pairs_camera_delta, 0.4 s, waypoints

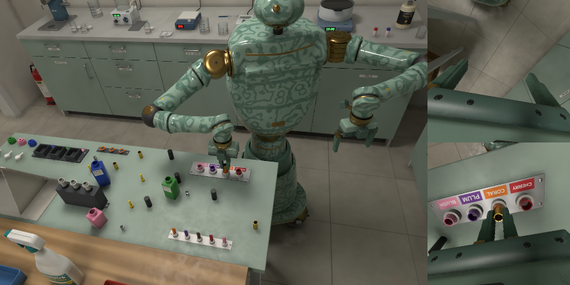R 45 91 1197, 9 72 69, 97 10 -24, 15. L 504 12 1103, 9 72 69, 99 -15 2, 110. Base. Camera 952, -9 -72 -69

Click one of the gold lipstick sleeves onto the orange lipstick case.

R: position x=-1 y=+0 z=+1 rotation rx=+0.0 ry=-0.3 rz=-0.4 grip=+15 | base forward=+0 left=+0 turn_left=+0.0
